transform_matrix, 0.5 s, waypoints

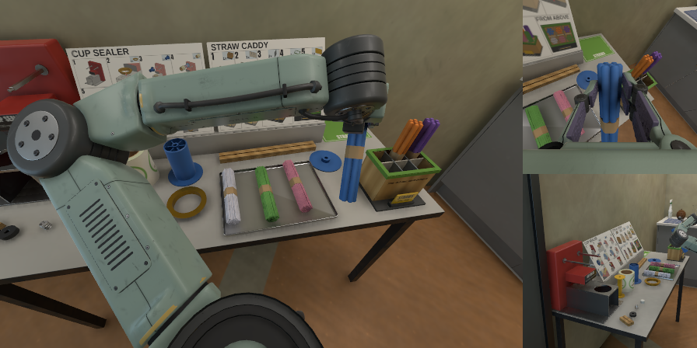R 602 -297 311, 59 -56 -58, -55 -80 22, 37. Base. Camera 235 -14 551, 69 -12 -72, -17 -98 0
matrix: 0.592 -0.552 0.587 0.602 -0.193 -0.804 -0.562 -0.297 0.783 0.219 -0.583 0.311; gripper: 0.037
base: 0.000 0.000 0.000

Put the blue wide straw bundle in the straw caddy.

matrix: 0.297 -0.742 0.601 0.601 -0.113 -0.652 -0.750 -0.377 0.948 0.154 -0.278 0.346; gripper: 0.035
